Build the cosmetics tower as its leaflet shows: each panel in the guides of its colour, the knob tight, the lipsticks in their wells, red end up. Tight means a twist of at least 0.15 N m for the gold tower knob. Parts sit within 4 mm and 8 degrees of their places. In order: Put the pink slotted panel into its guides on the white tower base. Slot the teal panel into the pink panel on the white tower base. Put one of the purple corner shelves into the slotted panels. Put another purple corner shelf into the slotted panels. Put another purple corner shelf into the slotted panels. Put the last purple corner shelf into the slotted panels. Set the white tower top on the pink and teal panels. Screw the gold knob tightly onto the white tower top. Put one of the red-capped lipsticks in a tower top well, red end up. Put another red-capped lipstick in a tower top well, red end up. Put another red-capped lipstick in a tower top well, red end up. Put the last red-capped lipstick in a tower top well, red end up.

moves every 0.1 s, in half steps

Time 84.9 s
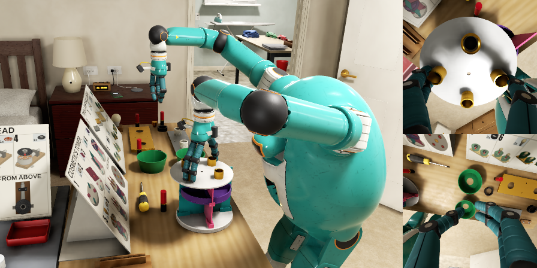C522 R463605612500600500455500589018t500482645i512517646m488517647e523555656 L507625507502600500552499585126t500575645i512425645m488428646e535558437

L512500554
L512500554498502498500e475490546
L513502552e477490548
L512502548
L508502537
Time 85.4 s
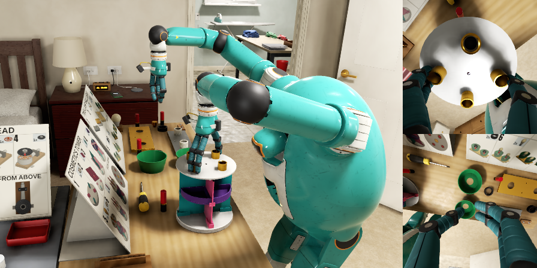C522 R463605612500600500455500589018t500482645i512517646m488517647e523556656 L510625521503600499553499585126t500575645i512425645m488428646e528557449

L505504522
L502508509
L500512502
L500516500
L502516500
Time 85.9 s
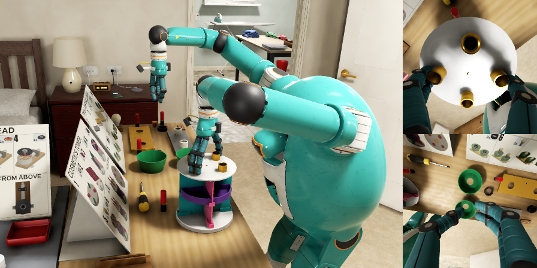C522 R463605612500600500455500589018t500482645i512517646m488517647e523556656 L510628523503600500553499585126t500575645i512425645m488428646e526558452

L500514500
L500508500
L500504500i500533507m500526505
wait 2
Lt500472507i500525507m500519505
Lt500491503i500508503m500506502
Lt500501500i500499500m500499500
Lt500502500i500498500m500498500
